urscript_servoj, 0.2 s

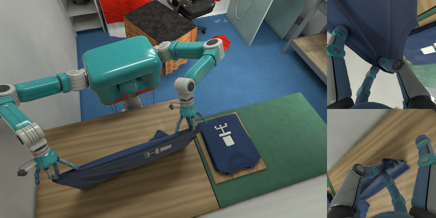R joints 118 97 -99 103 -85 68 34, 519 -450 323, 56 -4 -82, -82 5 -57, 0, tips 0 -8 121, 75 0 122, 0 4 119, -84 0 118. L joints 114 60 -84 101 -93 75 -116, 557 171 324, 57 -3 -82, -82 6 -57, 1, tips 0 2 122, 75 0 122, 0 -12 124, -75 0 122. Torso joints 372. Base. Camera 837 -105 1132, -46 21 -86, 41 91 0
servoj([2.0644, 1.6904, -1.7279, 1.8038, -1.4905, 1.1822, 0.5980]) # right
rq_move(255) # right
set_thumb([0.000, -0.008, 0.121]) # right
set_index([0.075, 0.000, 0.122]) # right
set_middle([0.000, 0.004, 0.119]) # right
set_ring([-0.084, 0.000, 0.118]) # right
servoj([1.9938, 1.0488, -1.4625, 1.7614, -1.6301, 1.3070, -2.0285]) # left
rq_move(252) # left
set_thumb([0.000, 0.002, 0.122]) # left
set_index([0.075, 0.000, 0.122]) # left
set_middle([0.000, -0.012, 0.124]) # left
set_ring([-0.075, 0.000, 0.122]) # left
set_torso([0.372])
set_base([0.000, 0.000, 0.0000])

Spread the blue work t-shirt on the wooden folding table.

servoj([2.0345, 1.6564, -1.7395, 1.7706, -1.5010, 1.1504, 0.5926]) # right
set_thumb([0.000, 0.018, 0.099]) # right
set_index([0.076, 0.000, 0.122]) # right
set_middle([0.000, -0.028, 0.087]) # right
servoj([1.9811, 1.0219, -1.4900, 1.7163, -1.6363, 1.2795, -2.0505]) # left
rq_move(255) # left
set_thumb([0.000, -0.027, 0.095]) # left
set_middle([0.000, 0.030, 0.081]) # left
set_ring([-0.076, 0.000, 0.122]) # left
